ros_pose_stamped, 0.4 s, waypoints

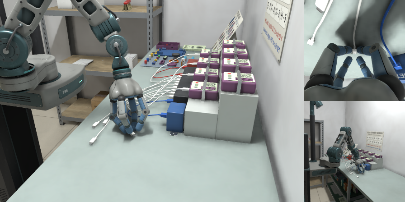R 470 -107 826, 27 -34 -90, 96 12 24, 25, tips 0 -22 158, 22 0 158, 0 22 157, -22 0 157. Base. Camera 743 -795 1276, -26 86 -44, 96 28 -1
pose: {position: {x: 0.4699, y: -0.1073, z: 0.8262}, orientation: {x: 0.662, y: 0.716, z: -0.034, w: 0.219}}
gripper: {position: 0.0251}
thumb: {thumb_x: 0.0000, thumb_y: -0.0223, thumb_z: 0.1576}
index: {index_x: 0.0222, index_y: 0.0000, index_z: 0.1576}
middle: {middle_x: 0.0000, middle_y: 0.0218, middle_z: 0.1572}
ring: {ring_x: -0.0222, ring_y: 0.0000, ring_z: 0.1573}
base: {forward: 0.0000, left: 0.0000, turn_left: 0.000}

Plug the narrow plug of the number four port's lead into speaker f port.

pose: {position: {x: 0.4697, y: -0.1074, z: 0.8263}, orientation: {x: 0.662, y: 0.716, z: -0.034, w: 0.219}}
gripper: {position: 0.0113}
thumb: {thumb_x: 0.0000, thumb_y: -0.0136, thumb_z: 0.1577}
index: {index_x: 0.0131, index_y: 0.0000, index_z: 0.1577}
middle: {middle_x: 0.0000, middle_y: 0.0154, middle_z: 0.1572}
ring: {ring_x: -0.0141, ring_y: 0.0000, ring_z: 0.1574}
